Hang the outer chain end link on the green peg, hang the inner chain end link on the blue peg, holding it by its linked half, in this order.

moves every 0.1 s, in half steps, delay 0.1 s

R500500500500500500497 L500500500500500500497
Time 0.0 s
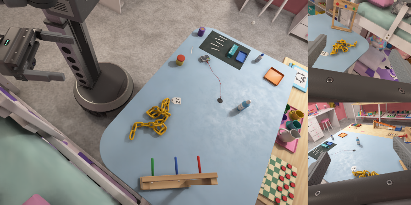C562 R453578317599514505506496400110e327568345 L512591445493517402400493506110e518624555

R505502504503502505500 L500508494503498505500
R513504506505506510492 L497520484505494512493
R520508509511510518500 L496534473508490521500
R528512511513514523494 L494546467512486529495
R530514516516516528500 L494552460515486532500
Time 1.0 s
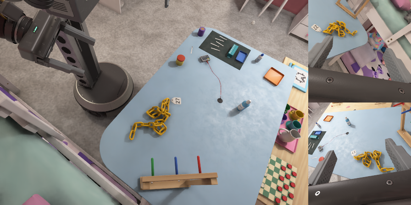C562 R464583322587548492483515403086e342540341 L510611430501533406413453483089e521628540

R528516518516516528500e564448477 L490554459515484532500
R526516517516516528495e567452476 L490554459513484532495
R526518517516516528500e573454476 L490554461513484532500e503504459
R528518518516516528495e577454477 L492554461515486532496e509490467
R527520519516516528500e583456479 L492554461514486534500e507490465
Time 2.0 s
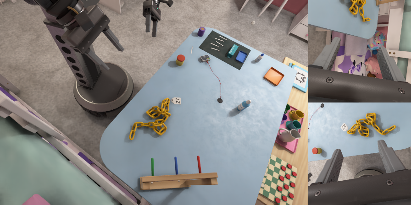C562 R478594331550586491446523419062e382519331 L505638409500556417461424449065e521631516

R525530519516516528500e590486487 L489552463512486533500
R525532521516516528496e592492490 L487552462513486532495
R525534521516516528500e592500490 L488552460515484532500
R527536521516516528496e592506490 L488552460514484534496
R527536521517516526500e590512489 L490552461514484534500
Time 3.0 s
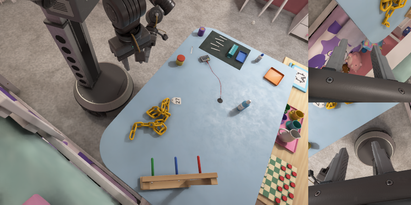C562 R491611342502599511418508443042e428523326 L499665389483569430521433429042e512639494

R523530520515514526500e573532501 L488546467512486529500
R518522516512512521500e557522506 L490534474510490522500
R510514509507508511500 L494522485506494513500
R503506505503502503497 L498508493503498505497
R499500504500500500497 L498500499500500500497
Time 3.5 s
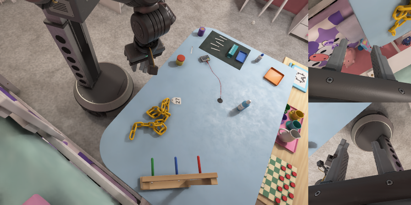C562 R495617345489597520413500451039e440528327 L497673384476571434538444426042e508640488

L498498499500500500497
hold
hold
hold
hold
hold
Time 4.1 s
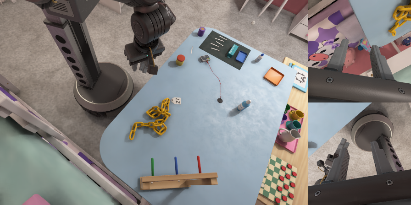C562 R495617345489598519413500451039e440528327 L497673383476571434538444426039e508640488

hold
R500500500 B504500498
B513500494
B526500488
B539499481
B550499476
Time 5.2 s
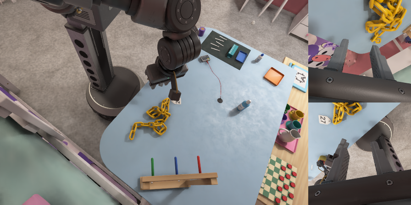C562 R516617323492598521407500463039e461528310 L523673360468571437528444422039e550640460

B556499474
L497498501 B547499479
B537499483
R496496505 B524500488
B510500497
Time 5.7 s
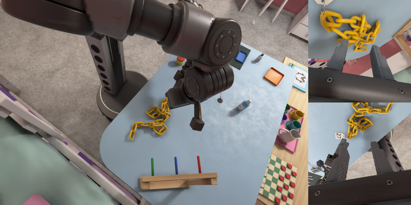C562 R528617306493597521404500470039e471528300 L538673344463571440522444420039e571640443

hold
L496496505
hold
hold
hold
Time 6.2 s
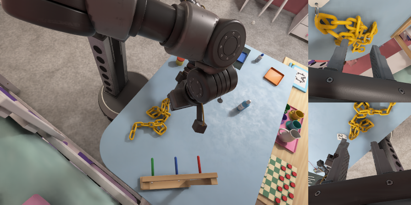C562 R529616307494598521404500470039e472528300 L538673344463571440521444420039e571640443

L497516491500500500476
L494532481
L489550469501500503500
L490558461
L488558460
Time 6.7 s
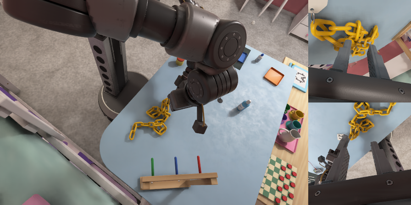C562 R529617307494598521404500470039e472528300 L537680339462571441522445420016e567641439

L486548466
L485534474
L486524479
L492518487
L494518492
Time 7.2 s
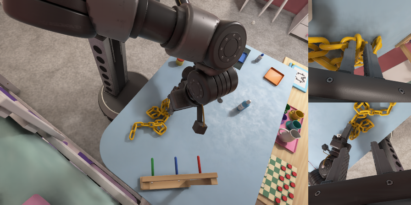C562 R529616307494598521404500470039e472528300 L534689331462571440522444420015e562641434

L497516495500498500486
hold
hold
hold
hold
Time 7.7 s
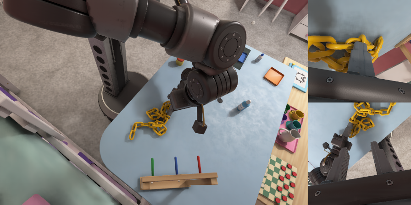C562 R529617306494598521404500470039e472528300 L533690330461570440523444420000e561641434

hold
L500508500503500499500
hold
hold
hold
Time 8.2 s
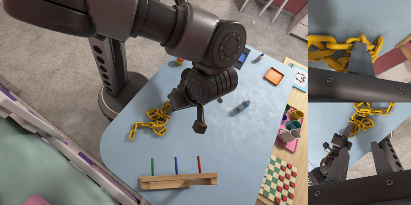C562 R529617306494598521404500470039e472528300 L533690330461570440523444420000e561641433

hold
hold
hold
L501496503
L501486503503502499515
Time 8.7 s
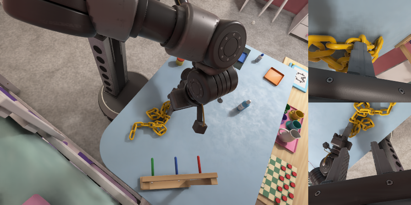C562 R529617306494598521404500470039e472528300 L533690330462570440523445420000e561641433

L505484497506506502500
L507488492511512504500
L506494494510510503500
hold
hold
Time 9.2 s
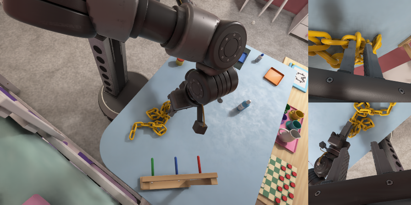C562 R529617306494598521404500470039e472528300 L534688329457573447519450416015e561634427

hold
hold
hold
hold
hold
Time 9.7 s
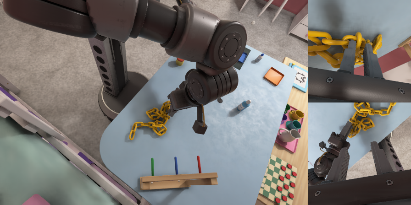C562 R529617306494598521404500470039e472528300 L534688329457573447519450416015e561634427

hold
hold
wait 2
Le511490499
L500500500500500500497e515484499
L497502497503500499500e509480492
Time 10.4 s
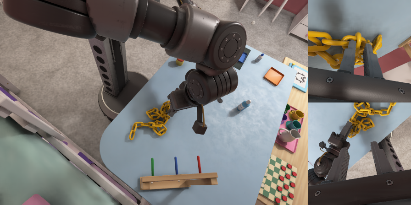C562 R529617306494598521404500470039e472528300 L535688329457573447518450416015e563632427

L493504496506502496500
L489506494508504494500
L491506495511502493500
L495504496508502496500
L498502499
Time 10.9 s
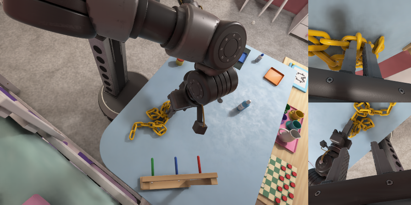C562 R529617306494598521404500470039e472528300 L533689328459578453515454412012e560627422

hold
hold
hold
L499504497
L497508497
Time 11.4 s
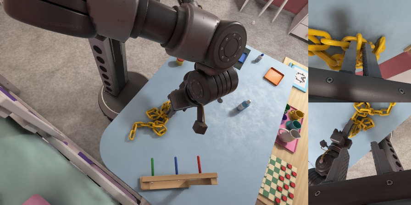C562 R529617306494598521404500470039e472528300 L533689328459578453515455412012e560627421

L495508496e496492492
L497510497e500490494
L497510497e500492494
L499512497e499498496
hold
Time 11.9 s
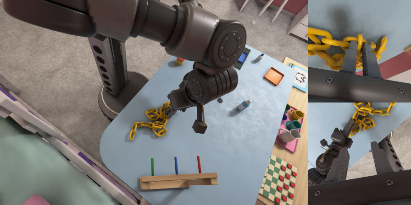C562 R529617307494598521404500470039e472528300 L532690327458578453515455412012e560625420

L501510498501500498488
hold
hold
hold
hold
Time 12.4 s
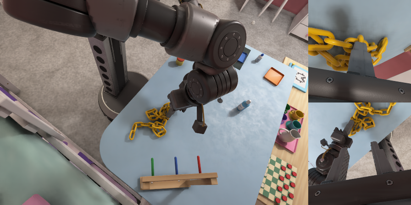C562 R529617307494598521404500470039e472528300 L532690327459578453515454412000e560624420

hold
R496502499499508502500 L500502500
R492502498497518501497 L500494500
R489502496497528501500 L499484497
R486502498495534503500 L501474498501498498515
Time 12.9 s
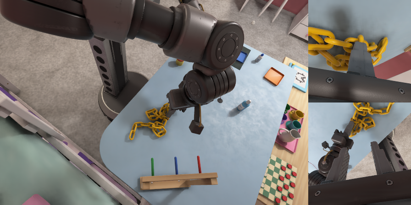C562 R527617306495598521402499481036e469528299 L532689327459578453515455412000e561624420

R482504498497538503500 L501470498
R484504499495538503497 L505472497500500500500
R484504499497538503500 L503482497
R484504497494536504500
R482504496496538505500
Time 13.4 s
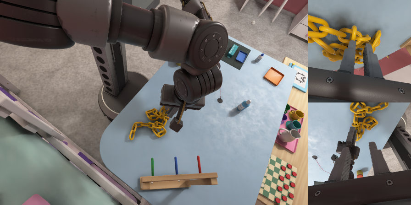C562 R524618306499598518401497511033e464530297 L532683327459578453515455412015e562622420

R484504499495538503496
R484504499497538503500
R484502497495536503500
R484502497496536505500
R484504499497536503496
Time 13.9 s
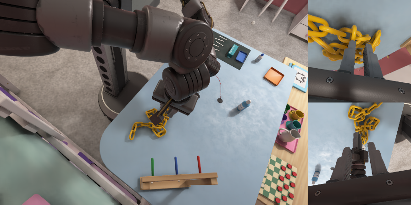C562 R519619305501599514411495545029e457532295 L532683327459578453515455412015e562622420

R484504499495538503500
R482504496495536503500
R484502497497530503500 L500500500
R490502499499522504500
Re497506495
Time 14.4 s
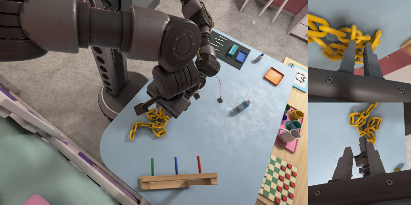C562 R515620304503599511427495569025e453533294 L532683326459578453515455412015e562622420

hold
R500500500498500499500
hold
R499500502500500500500
R501500503 L501500503
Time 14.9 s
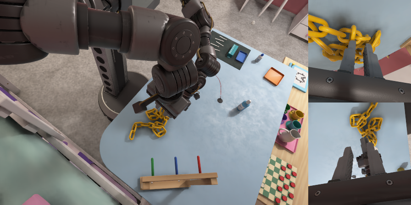C562 R515620304503600509429495570025e453534294 L532683326459578453515455412015e562622420

R505500504 L505500504 B500500497
R508500502500498500500 L507500504500498500500 B500500494
R510500503 L507498504 B500500490
R511500506500498500500 L509500505500498500500 B500500486
R515498507500496500500 L512500508500496500500 B500500483
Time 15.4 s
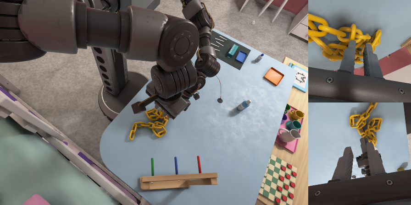C562 R514620304502599510430495571025e451533294 L531683326459578453514455412015e563622419

R521498507500494500500 L518500510500494500500 B500500481
R530500510500494500500 L525500514500494500500 B500500480
R536500514500494500500 L530500518500494500500 B500500478
R539500515500492500500 L534500519500492500500 B500500477
R539500515500492500500 L534500519500492500500 B500500477
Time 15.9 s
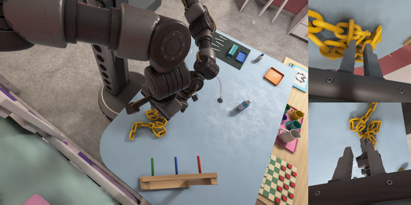C562 R511620303502599510431494572025e449532296 L529683325458578454512455412015e566624417

R541498516501490498500 L534500519500492500500 B500500477
R543498516501490498500 L535500522500490500500 B500500477
R543498516500490500500 L537500523500490500500 B500500478
R541500516500492500500 L536500520500492500500 B500500480
R542500514500492500500 L536500520500492500500 B500500482
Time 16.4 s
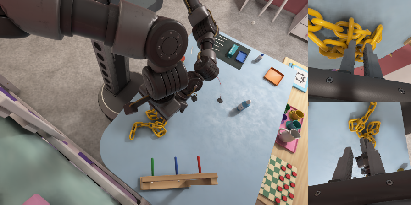C562 R510620302502599510431494572025e449529301 L529683324458578454512455412015e572628416

R538500512500492500500 L532500519500492500500 B500500485
R534500513500494500500 L528500518500492500500 B500500488
R532500512500494500500 L525500514500494500500 B500500491
R526500511498494499500 L520500511500496500500 B500500495
R521500507 L516500509500496500500
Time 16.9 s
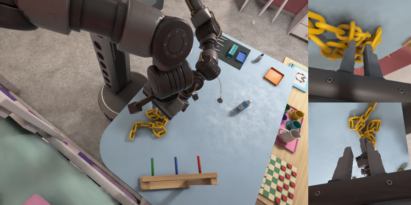C562 R513620303502599510429494571025e452528303 L531683326459578454513455412015e576630417

R515500505501496498500 L514500509
R510500503 L511498506500498500500
R506500502 L508498502500498500500
hold
L499500502
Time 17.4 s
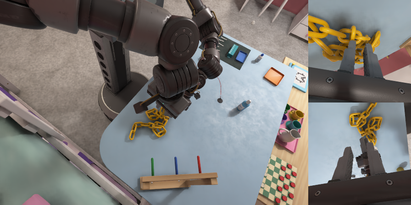C562 R516620304503599510428495569025e454528304 L533683327460579453515455412015e577630419

hold
hold
hold
L502504501504500495500
L504510501510500489500
L506514502516498482500
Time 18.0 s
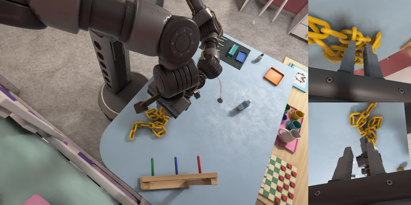C562 R516620304503599510428495569025e454528303 L534684327463581455514457411015e577629417

L506518502520498477500
L508520501521498475500
L510520503521500475500
L510514503518498478500
L506510502512498483500
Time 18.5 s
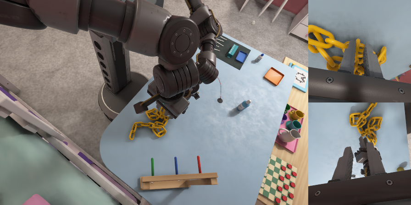C562 R516620304503599510428495569025e454528303 L536689328480593469508470405015e569621406

hold
hold
hold
L502500501
hold
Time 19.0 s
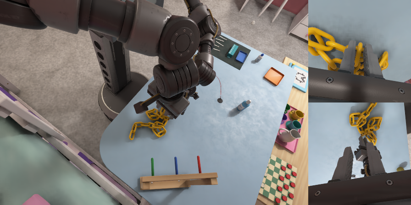C562 R516620304503599510428495569025e454528303 L536690328484595471507472404015e567619404

hold
hold
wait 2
L501498496501504498500
L504498493501506498500
L502500492501506498500
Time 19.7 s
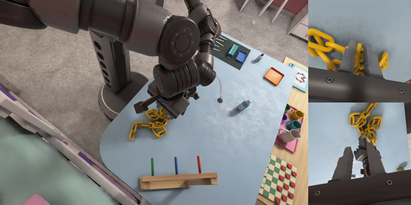C562 R516620304503599510428495569025e454528303 L536689327484595472505472404015e566618403

L499506496
L497510497
L499512497
L499512497
L499510497
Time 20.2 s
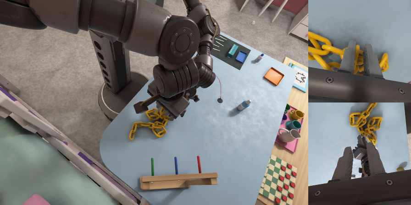C562 R516620304503599510428495569025e454528303 L536692326484595472504473404015e564619403

L499508497
L499504497
L498502499
hold
hold
hold
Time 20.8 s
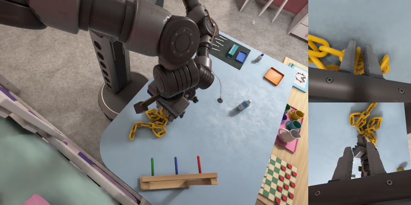C562 R516620304503599510428495569025e454528303 L536693325484595472504473404015e563619402

hold
L500500500500500500485
hold
L500498500
hold
hold
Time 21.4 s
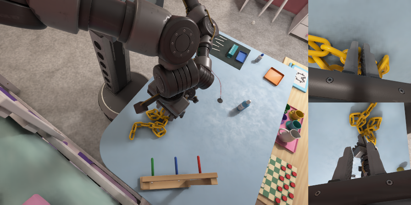C562 R516620304503599510428495569025e454528303 L536693325484595472504473404007e563619402

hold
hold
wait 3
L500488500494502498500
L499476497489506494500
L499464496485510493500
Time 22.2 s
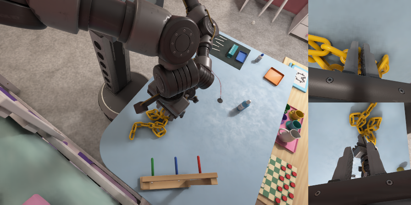C562 R516620304503599510428495569025e454528303 L536692325485594470502470405007e566619404

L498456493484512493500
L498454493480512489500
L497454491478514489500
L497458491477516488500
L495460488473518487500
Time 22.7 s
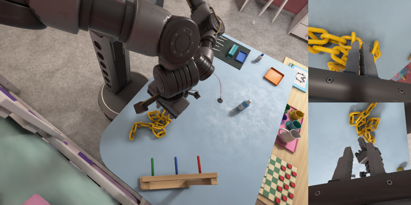C562 R516620304503599510428495569025e454528303 L535681323489589457489456411000e573618408

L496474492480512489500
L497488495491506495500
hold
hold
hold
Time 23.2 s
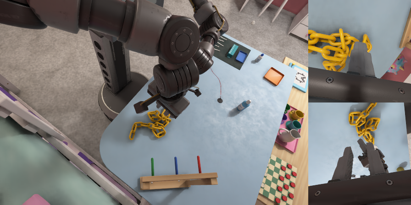C562 R516620304503599510428495569025e454529303 L535676322491585448480447418000e575618410

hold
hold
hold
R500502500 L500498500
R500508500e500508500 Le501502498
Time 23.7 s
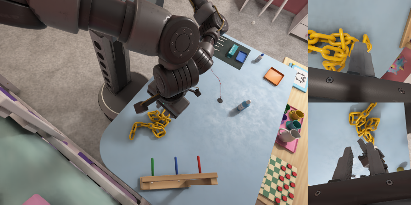C562 R516620304503599510428495569025e454529303 L535676322491585448480447418000e575618410

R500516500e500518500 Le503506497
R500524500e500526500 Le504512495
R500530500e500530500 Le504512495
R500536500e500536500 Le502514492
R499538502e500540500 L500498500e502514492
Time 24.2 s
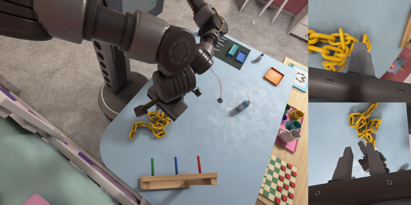C562 R516627304503599510428495569025e454535303 L535676322491585448480447418000e576621408

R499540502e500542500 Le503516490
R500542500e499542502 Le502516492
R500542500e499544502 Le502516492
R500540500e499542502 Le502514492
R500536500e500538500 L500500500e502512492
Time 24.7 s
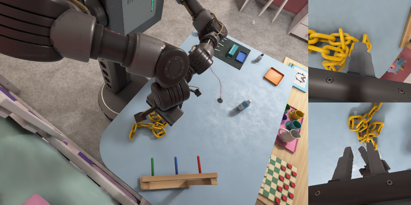C562 R516637304503599510428495569025e454546304 L535676322491585448480447418000e577625406

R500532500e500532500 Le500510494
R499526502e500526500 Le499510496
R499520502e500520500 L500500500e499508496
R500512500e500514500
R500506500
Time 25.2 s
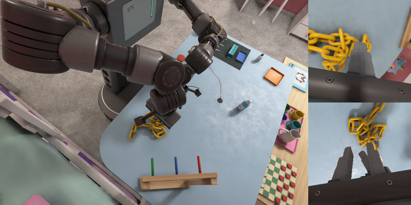C562 R516644304503599510428495569025e454552304 L535676322491585448480447418000e577627405

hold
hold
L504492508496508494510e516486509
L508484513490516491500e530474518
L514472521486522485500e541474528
